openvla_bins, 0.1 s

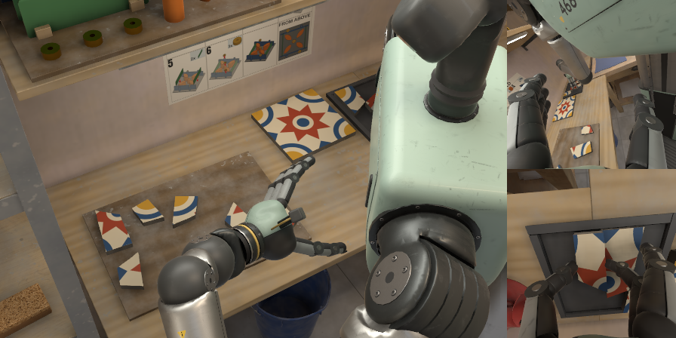R 405 -172 1707, -3 69 72, -87 34 -36, 39, tips 0 -30 145, 23 78 145, 0 27 147, -23 89 140. L 106 63 1049, 73 -30 61, 42 90 -7, 126, tips 0 76 145, 23 -74 147, 0 -74 147, -23 -74 147. Camera 1190, 0 -67 -74

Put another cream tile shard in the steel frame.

129 129 129 124 125 131 50 128 128 128 128 128 128 128 128 128 128 128 128 128 128 128 128 128 128 255 128 128 128 128 128 128 128 128 128 128 128 128
